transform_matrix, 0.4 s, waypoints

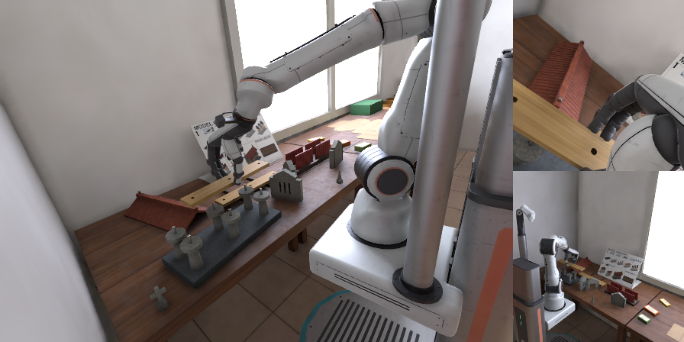R 448 187 964, 4 0 -100, 100 -4 4, 50, tips 21 30 176, 33 101 178, 8 101 177, -14 60 80, -31 60 72. Base. Camera -101 631 1255, 64 -67 -38, -75 -65 -13
matrix: 0.037 0.998 0.041 0.448 0.999 -0.037 0.000 0.187 0.002 0.041 -0.999 0.964; gripper: 0.050; thumb: 0.021 0.030 0.176; index: 0.033 0.101 0.178; middle: 0.008 0.101 0.177; ring: -0.014 0.060 0.080; little: -0.031 0.060 0.072
base: 0.000 0.000 0.000

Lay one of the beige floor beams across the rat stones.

matrix: 0.003 1.000 0.023 0.383 1.000 -0.004 0.010 0.255 0.010 0.023 -1.000 0.972; gripper: 0.035; thumb: 0.023 0.060 0.169; index: 0.032 0.087 0.175; middle: 0.008 0.086 0.173; ring: -0.014 0.060 0.079
